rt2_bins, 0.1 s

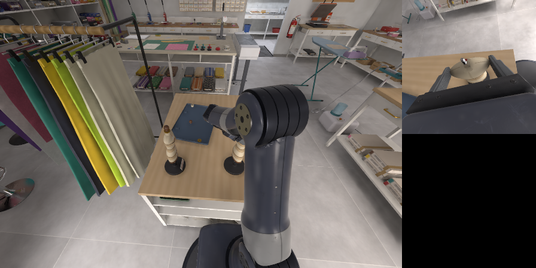R 528 1 1021, 18 -70 -69, -97 -25 0, 91. Base. Head 6 45. Camera 21 162 1535, 70 7 -71, 10 -100 0

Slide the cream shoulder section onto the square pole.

0 128 128 128 128 128 128 68 128 128 128 128 128
